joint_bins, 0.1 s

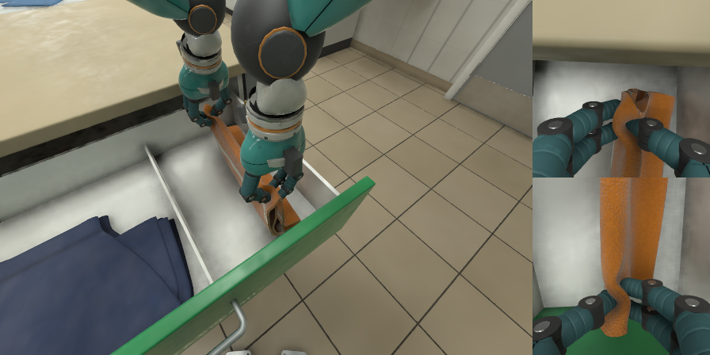R joints 100 18 -122 93 90 -41 149, 366 -9 122, 0 0 -100, 57 -82 0, 1, tips 0 -12 144, 12 7 145, -12 7 146. L joints 85 25 -107 63 -106 55 12, 569 129 121, 28 19 -94, 56 -83 0, 1, tips 0 12 145, 12 -6 147, -12 -7 146. Torso joints 485. Base. Head 0 54. Camera 181 0 423, 58 0 -81, 0 -100 0

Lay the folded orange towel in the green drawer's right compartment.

127 126 128 127 127 128 129 0 128 128 128 128 128 128 128 128 128 127 129 128 129 127 126 128 0 128 128 128 128 128 128 128 128 128 128 128 128 128 128 128
